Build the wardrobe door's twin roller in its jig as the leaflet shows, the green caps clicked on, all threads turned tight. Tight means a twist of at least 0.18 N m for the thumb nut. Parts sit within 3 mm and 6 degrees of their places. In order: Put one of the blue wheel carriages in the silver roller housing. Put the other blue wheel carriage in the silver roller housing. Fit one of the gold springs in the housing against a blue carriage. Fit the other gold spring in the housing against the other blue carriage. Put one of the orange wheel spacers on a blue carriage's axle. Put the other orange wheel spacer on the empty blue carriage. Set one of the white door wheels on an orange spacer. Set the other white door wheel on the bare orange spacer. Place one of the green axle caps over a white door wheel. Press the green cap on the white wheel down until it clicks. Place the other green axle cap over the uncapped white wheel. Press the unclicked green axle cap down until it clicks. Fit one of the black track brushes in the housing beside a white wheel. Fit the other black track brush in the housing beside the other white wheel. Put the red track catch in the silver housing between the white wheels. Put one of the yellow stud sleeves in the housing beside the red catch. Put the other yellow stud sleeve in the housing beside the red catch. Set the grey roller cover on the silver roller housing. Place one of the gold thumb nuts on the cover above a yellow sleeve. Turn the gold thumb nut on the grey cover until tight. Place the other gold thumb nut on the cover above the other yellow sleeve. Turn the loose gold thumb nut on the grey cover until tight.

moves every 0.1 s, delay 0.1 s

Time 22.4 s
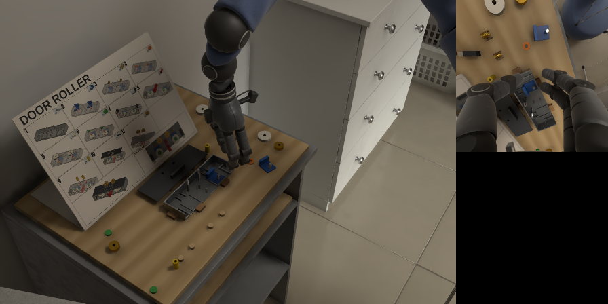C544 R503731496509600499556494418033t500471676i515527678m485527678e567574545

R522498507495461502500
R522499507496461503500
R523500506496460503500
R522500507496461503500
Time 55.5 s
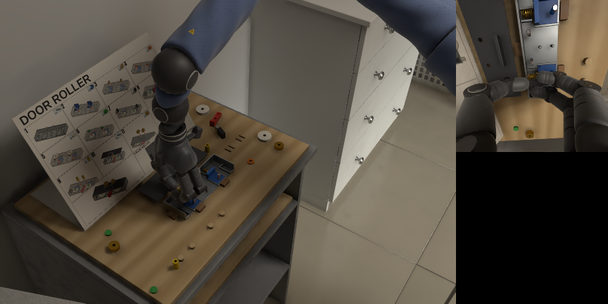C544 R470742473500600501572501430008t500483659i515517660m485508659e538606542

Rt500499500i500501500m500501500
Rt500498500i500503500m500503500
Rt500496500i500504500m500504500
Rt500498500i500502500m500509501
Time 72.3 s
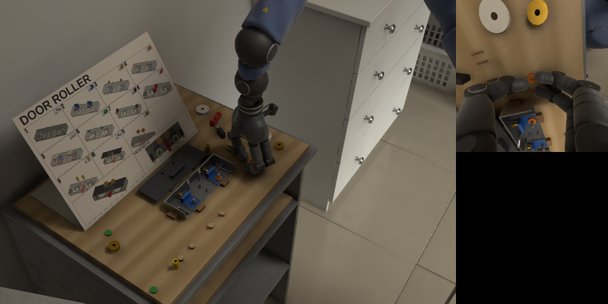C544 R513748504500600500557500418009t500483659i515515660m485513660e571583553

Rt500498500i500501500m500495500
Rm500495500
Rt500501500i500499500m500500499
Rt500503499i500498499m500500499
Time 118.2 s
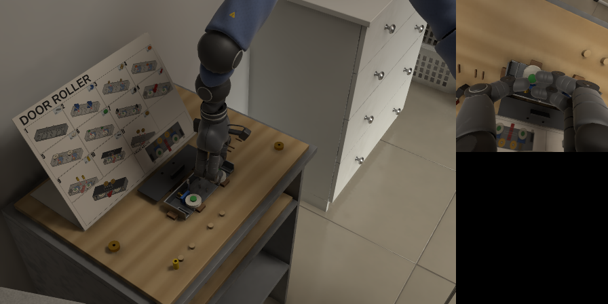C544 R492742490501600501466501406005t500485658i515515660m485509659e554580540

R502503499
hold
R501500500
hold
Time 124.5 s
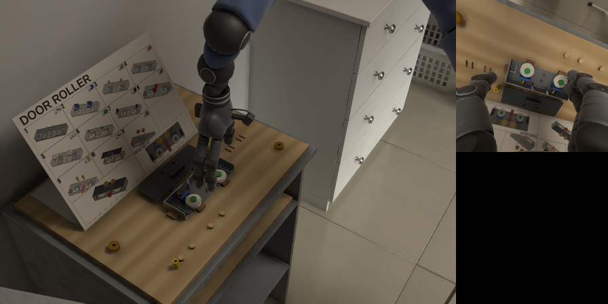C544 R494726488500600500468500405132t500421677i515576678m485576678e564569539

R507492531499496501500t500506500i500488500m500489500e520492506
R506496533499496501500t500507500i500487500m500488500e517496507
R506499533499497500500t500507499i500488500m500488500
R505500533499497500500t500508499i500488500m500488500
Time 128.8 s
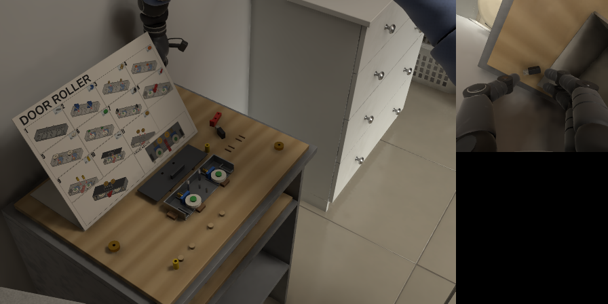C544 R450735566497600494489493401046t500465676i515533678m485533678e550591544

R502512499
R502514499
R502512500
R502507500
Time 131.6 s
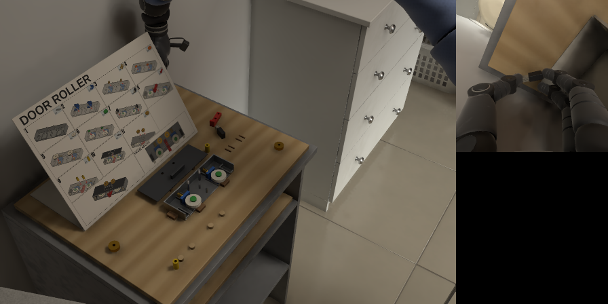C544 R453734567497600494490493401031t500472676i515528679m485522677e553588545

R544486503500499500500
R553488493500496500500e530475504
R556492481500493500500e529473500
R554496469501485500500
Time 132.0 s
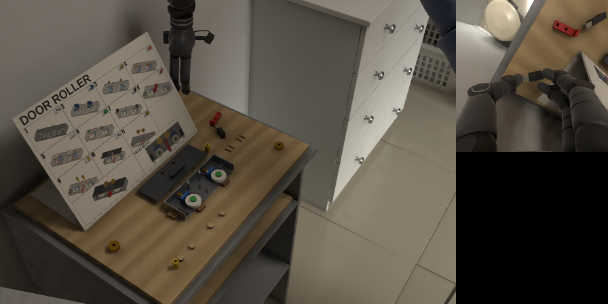C544 R474730564497600494496494400031t500472676i515528679m485522677e567575546

R548497463502477501500
R540498461503469501500
R533498462503463501500
R525498465503460500500
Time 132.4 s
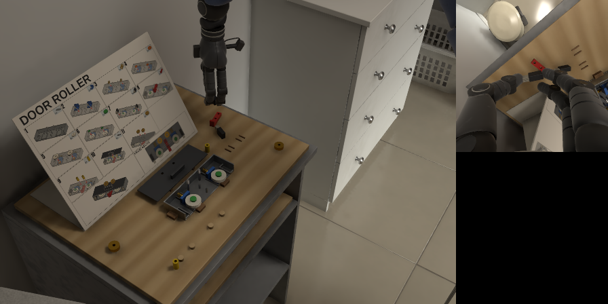C544 R492729548497600497538499408031t500472676i515528679m485522677e574562540

R519497469503460500500
R514498472503460500500
R511498473502459500500
R509497475503459499500e483489476
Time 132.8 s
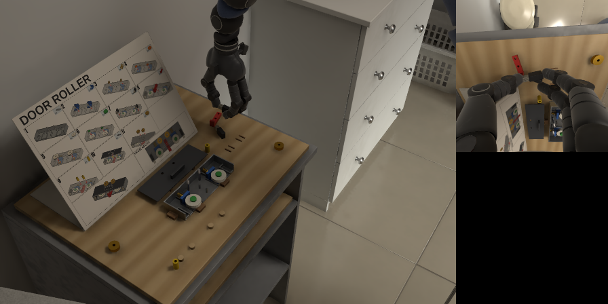C544 R498729536497600500584502446031t500472676i515528679m485522677e571555530

R508497477503460499500e482490475
R506498478502460499500e482492476
R505498479502459499500e490498489
R504498479502459499500e499506507
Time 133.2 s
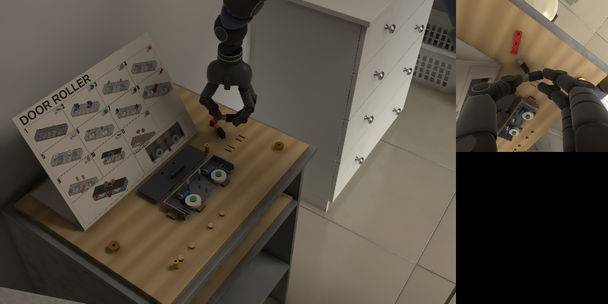C544 R500729527498600503600501503031t500472676i515528679m485522677e566550519

R504498480502460498500e502510514
R503499480503460498500e501513517
R502499479503459498500e496510509
R502499480503459497500e495510509
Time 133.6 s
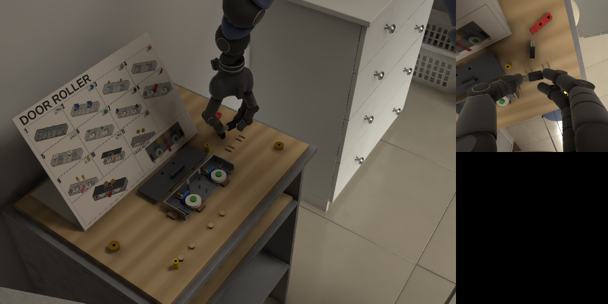C544 R501729518499600506580497559031t500472676i515528679m485522677e567552524

R502499480503460496500e492509504
R502500481503460496500e490508502
R502500481503460496500e491510505
R501500481502460496500e488507500
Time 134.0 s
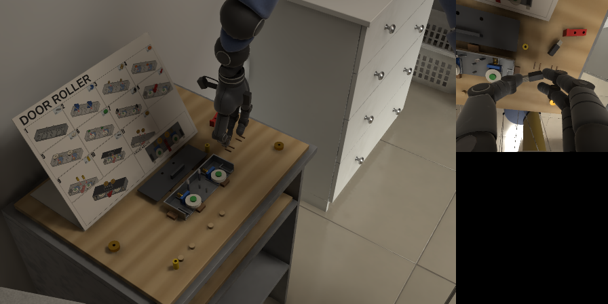C544 R501729510500599510532490594031t500472676i515528679m485522677e565555525

R500501482502460496500
R500502482502460495500e485509498
R501504482502460495500e486515504
R500507484502461495500e482512497
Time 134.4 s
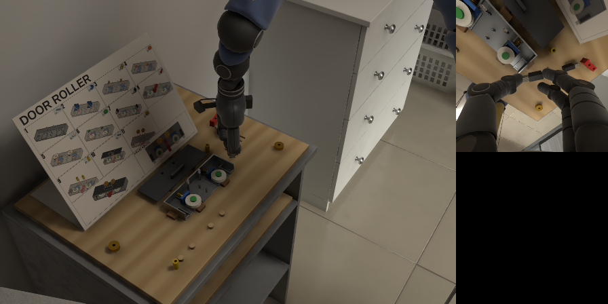C544 R501731502500599513472487595031t500472676i515528679m485522677e560557523

R500510485502465495500
R500510488502474496500
R500508492501483498500
R501504496500491499500
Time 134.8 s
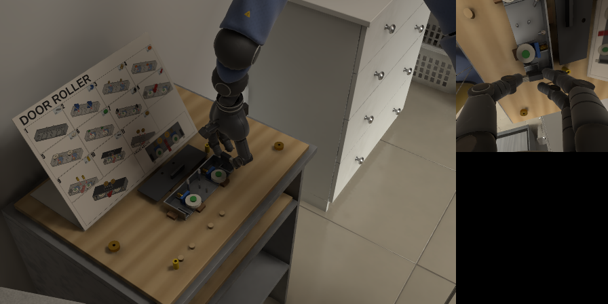C544 R500735497500599516436487576031t500472676i515528679m485522677e552559519

hold
hold
hold
R501500499501500499500
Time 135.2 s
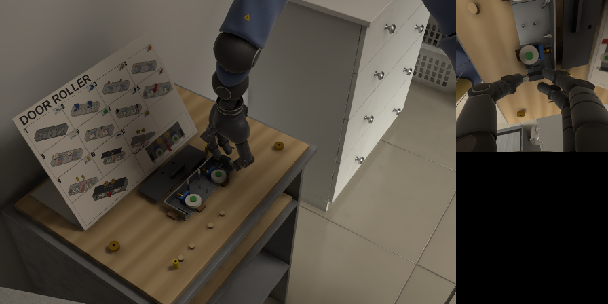C544 R501736497500599516434488574031t500472676i515528679m485522677e552559519

R501503499503500499500
R501506499504500498500i500493497
R502507499503500498500
R502506500502500499500
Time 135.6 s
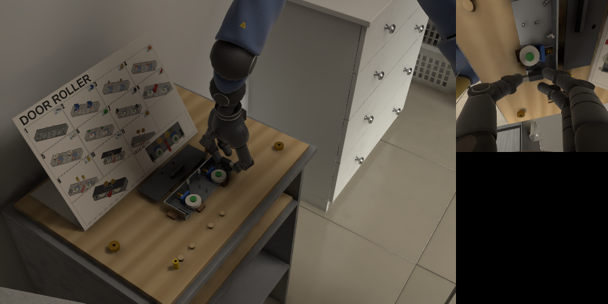C544 R501738497503598520434487574031t500472676i515528678m485522677e547561515

R502505501
R501503501
R500502501500500501500
R500501501499500502500
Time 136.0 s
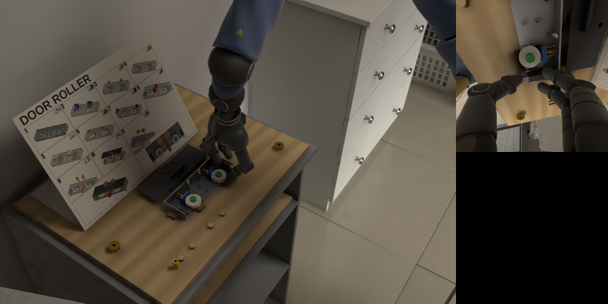C544 R500741497503598521434486573031t500471676i515528678m485522677e545563515

R501501501499500503500
R502500500499499503500
R502500499499499503500
hold
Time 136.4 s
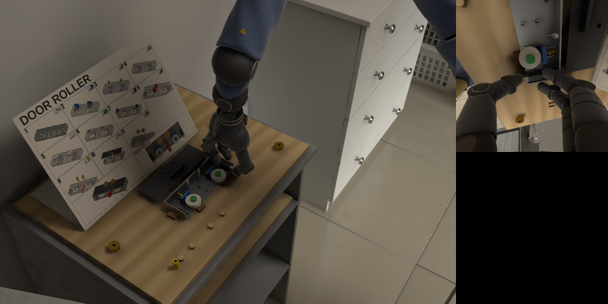C544 R500741497499598519434485573031t500471676i515528678m485522677e547563518

hold
hold
Rt500502500i500497500
Rt500501500i500499500
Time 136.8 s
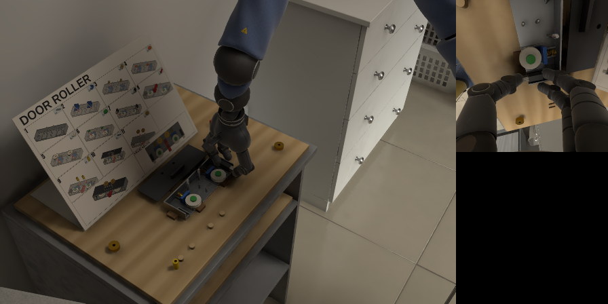C544 R500742497498598519434484573031t500471677i515528678m485522677e547563518

Rt500499500i500501500m500502500
Rt500497500i500503500m500503500
Rm500503500
hold
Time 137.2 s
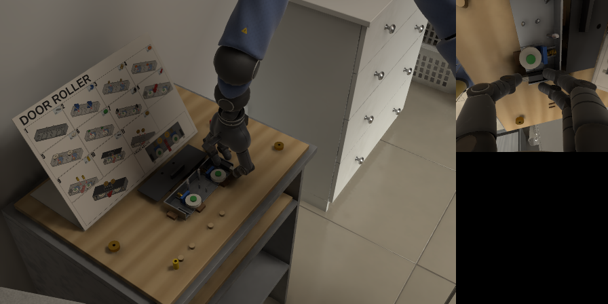C544 R500742497498598519434484573037t500469677i515531678m485525677e547563518

Ri500499500m500505501
hold
R501496500i500499500
R501493500m500502500
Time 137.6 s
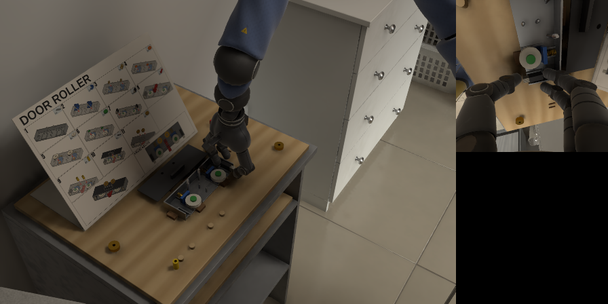C544 R500741497498598519434484573039t500468677i515530678m485529678e547563518

R501488502500503501500
R501482504499507501500
R500479509498514502500
R499482516497523504500
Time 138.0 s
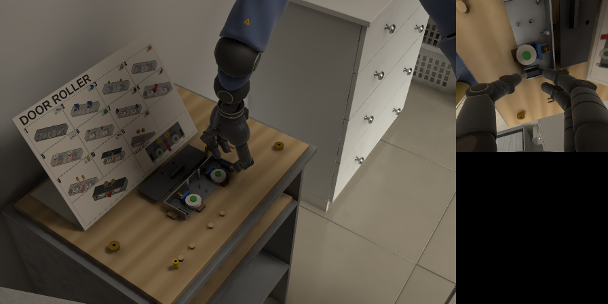C544 R500735499498598518442484580040t500468677i515530678m485530678e553559519

R498487522496531505500e520500519
R497492525496535505500
R497494525496537504500
R497496524496537504500
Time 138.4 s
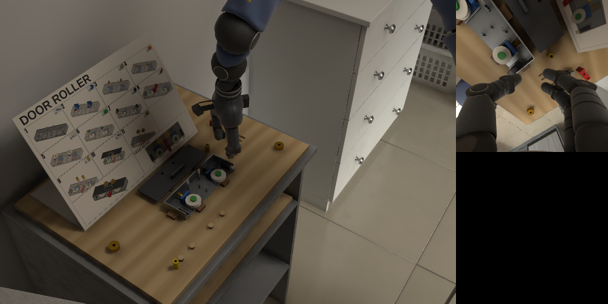C544 R499732509499599512489488599040t500468677i515530678m485530678e562559528

R497497525496537504500
R498499525496537503500
R498500525496537503500
R498501525496537502500
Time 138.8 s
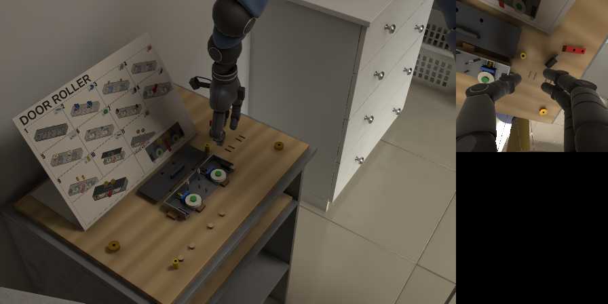C544 R497732520499600506544495590040t500468677i515530678m485530678e570564538

R498503524496536501500
R498505523497535500500
R498506519498529500500
R499506513498521500500
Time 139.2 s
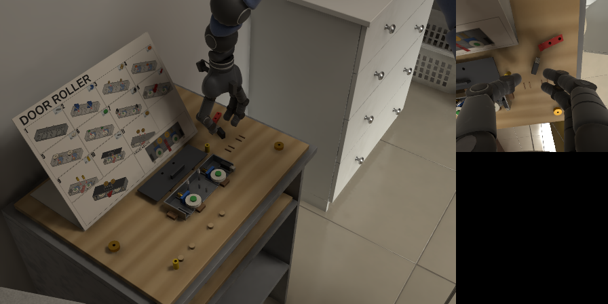C544 R496734529501600501582499558040t500468677i515530678m485530678e573570545

R500504507499511501500
R501501503
hold
R501498499501500500500
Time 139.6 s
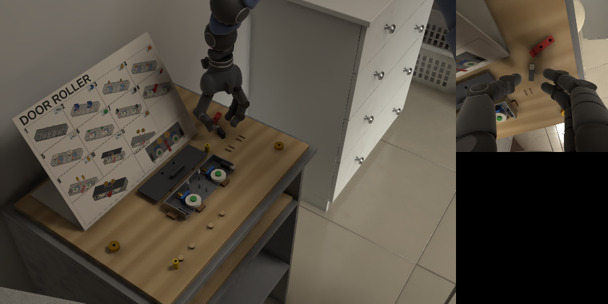C544 R495736531500600500587500549040t500468677i515530678m485530678e574571547

hold
R501499500500500500500
hold
Rt500505500i500496500m500496500
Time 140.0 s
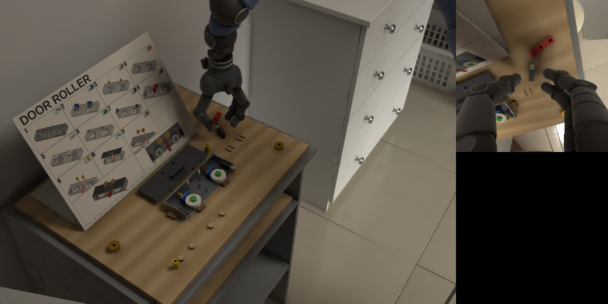C544 R495736531500600500587500549040t500468677i515530678m485530678e574572547

R501501499t500506500i500495500m500495500
R501506499i500495500m500495500
R501511499500499500500t500505500i500495500m500495500
R501514500t500502500i500499500m500499500
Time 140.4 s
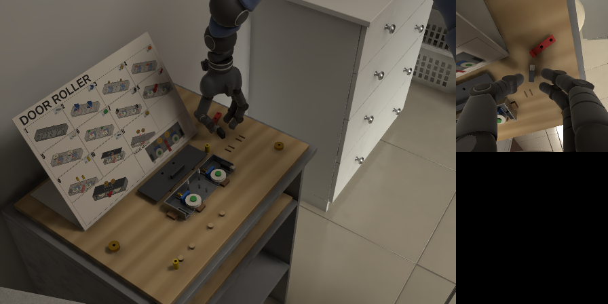C544 R495739531500600500587500549028t500474677i515525678m485524678e572573548

R501511500t500505498i500497499m500497499
R501506500t500502500i500499500m500499500
R502501499t500504499i500497499m500497499
R502499499t500503499i500497499m500497499
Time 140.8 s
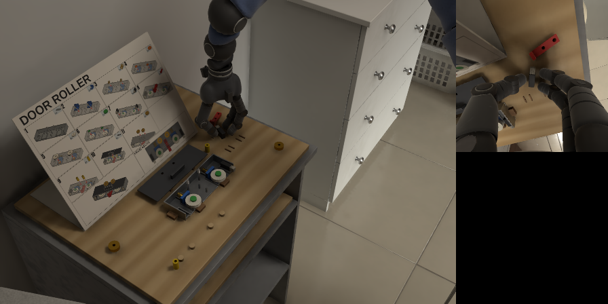C544 R495743531500600500587500550022t500478676i515523678m485522678e570576548

Rt500501500i500499500m500499500
Rt500498501i500500501
Rm500501501
R501496500
R501491500
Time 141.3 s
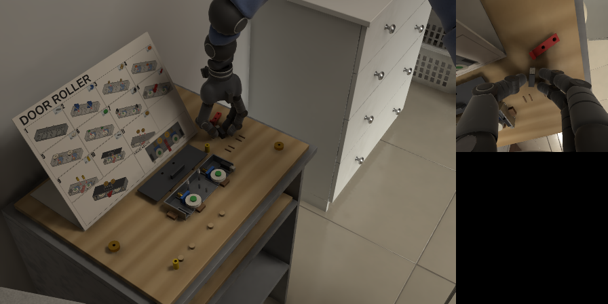C544 R495743531500600500587500550022t500478677i515522678m485522678e571576548

R501486500
R501483500
R501485499
R501490499
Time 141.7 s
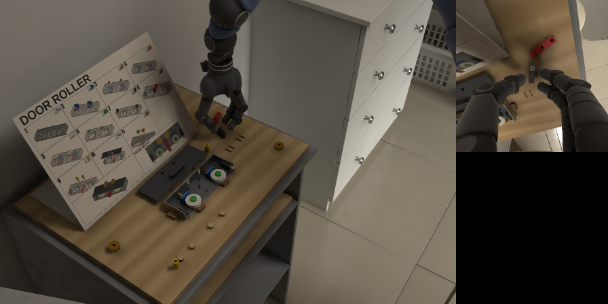C544 R495737531500600500587500550022t500478677i515522678m485522678e573573547

hold
hold
hold
R502502500
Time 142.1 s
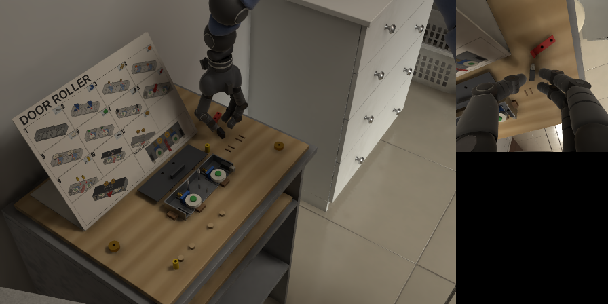C544 R495736531500600500587500550022t500478677i515522678m485522678e573572547

R502506500
R502511500
R501513499
R501511499
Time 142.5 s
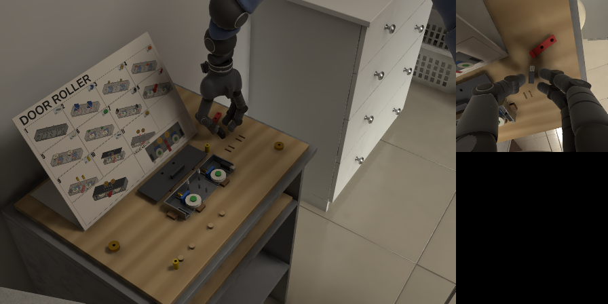C544 R495741531500600500587500550022t500478677i515522678m485522678e571575548

R501506500
R501501500
hold
hold
R501495499
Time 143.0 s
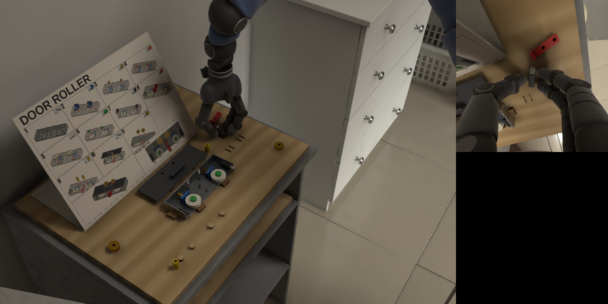C544 R495743531500600500587500550022t500478677i515522678m485522678e570576548

R501492500
R501486500
R501482500
R502485499
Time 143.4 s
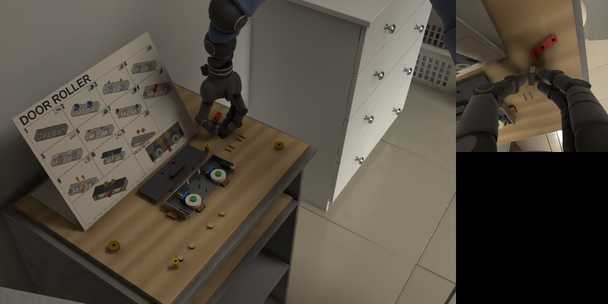C544 R495739531500600500587500550022t500478677i515522678m485522678e573573547

R502491499
R501495500
hold
hold
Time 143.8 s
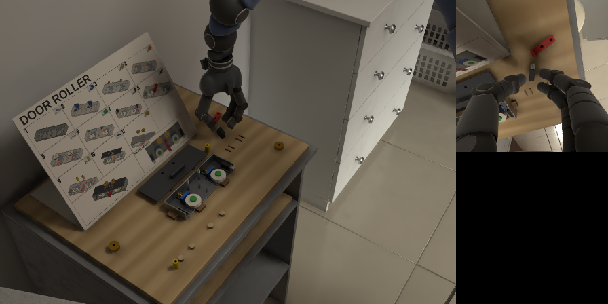C544 R495736531500600500587500550022t500478677i515522678m485522678e574571547

hold
R502502499
R502506499
R501511500
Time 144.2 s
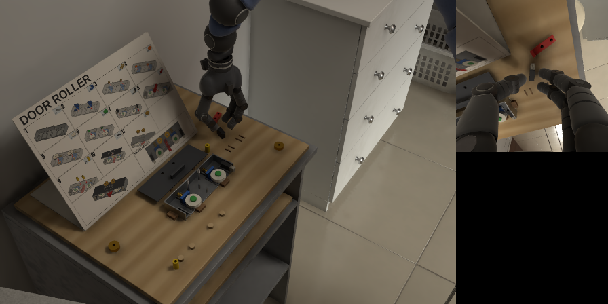C544 R495737531500600500587500550022t500478677i515522678m485522678e573572547

R501514500
R501512499
R501506500
R501501500
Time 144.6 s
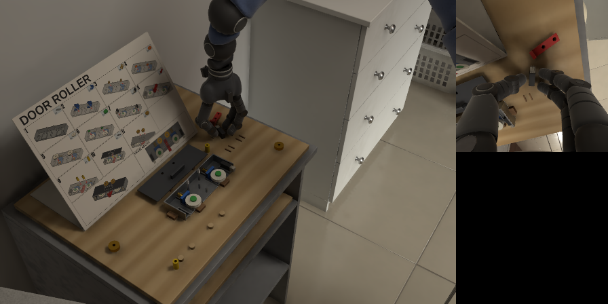C544 R495743531500600500587500550022t500478677i515522678m485522678e570576548

hold
hold
hold
R501495500
R501491500
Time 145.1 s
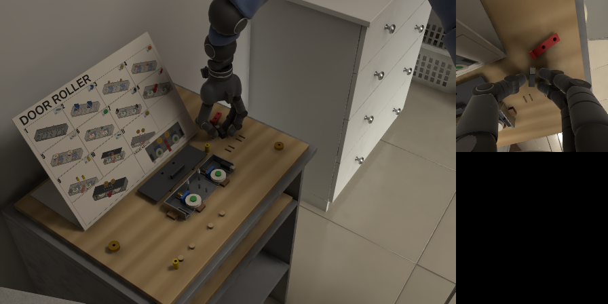C544 R495743531500600500587500550022t500478677i515522678m485522678e570575548

R501486500
R502483499
R502485499
R501490500
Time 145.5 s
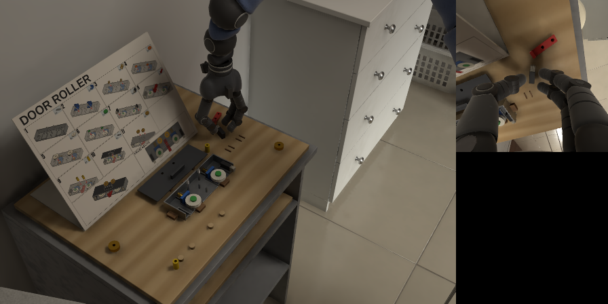C544 R495737531500600500587500550022t500478677i515522678m485522678e573572547

R501495500
hold
hold
hold
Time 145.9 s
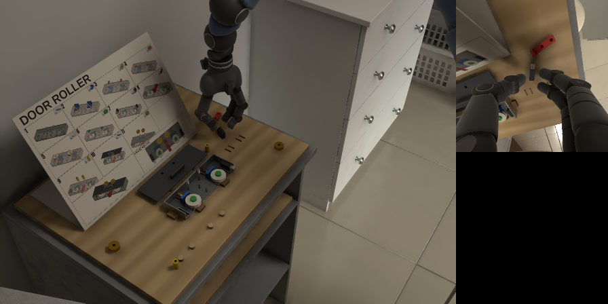C544 R495736531500600500587500550022t500478677i515522678m485522678e573571547

R501502500
R501506500
R501511500
R501513500
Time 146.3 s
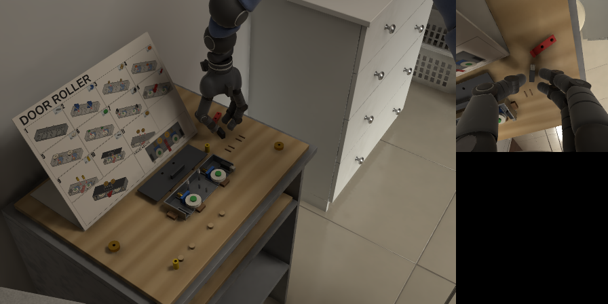C544 R495739531500600500587500550022t500478677i515522678m485522678e572573547

R501511499
R501506499
hold
R502499500
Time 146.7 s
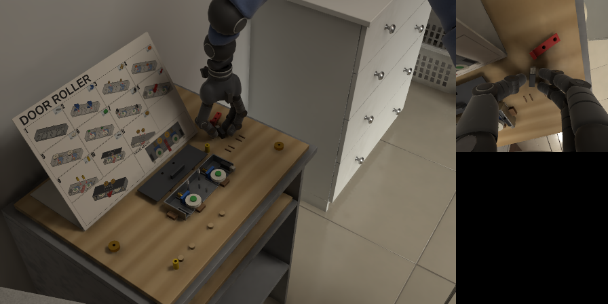C544 R495743531500600500587500550022t500478677i515522678m485522678e570576548

hold
hold
R501495500
R501491500
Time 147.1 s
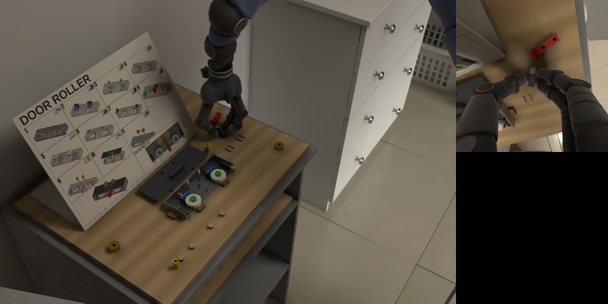C544 R495742531500600500587500550022t500478677i515522678m485522678e570575548

R501486499
R501483499
R501485500
R501490500
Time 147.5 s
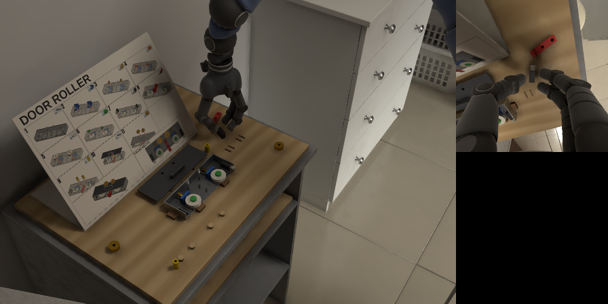C544 R495737531500600500587500550022t500478677i515522678m485522678e573572547

hold
hold
hold
R502502500
